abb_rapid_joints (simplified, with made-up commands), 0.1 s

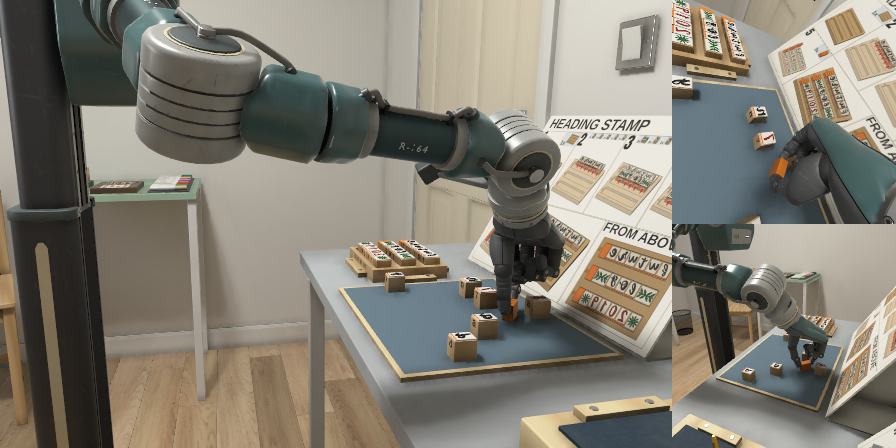R joints 31 61 -39 80 93 -55 -48, 540 -342 31, -2 0 -100, 68 73 -1, 10, tips 15 29 124, 15 64 125, 6 43 72, -10 40 63, -21 39 57. Torso joints 727. Base. Camera 196 -936 263, 19 96 -20, 98 -19 0
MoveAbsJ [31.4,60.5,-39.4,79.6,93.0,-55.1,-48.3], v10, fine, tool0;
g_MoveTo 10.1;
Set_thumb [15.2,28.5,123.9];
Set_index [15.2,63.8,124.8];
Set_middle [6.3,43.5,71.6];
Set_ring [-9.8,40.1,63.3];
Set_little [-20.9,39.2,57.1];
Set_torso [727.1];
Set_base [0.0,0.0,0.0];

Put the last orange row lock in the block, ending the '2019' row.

MoveAbsJ [32.0,61.5,-39.0,81.0,93.1,-56.0,-47.0], v80, fine, tool0;
g_MoveTo 0.0;
Set_thumb [17.3,48.9,117.3];
Set_index [18.3,45.5,118.2];
Set_middle [6.3,43.5,69.3];
Set_ring [-9.9,40.1,61.2];
Set_little [-20.2,39.7,55.1];
Set_base [0.0,0.1,0.0];
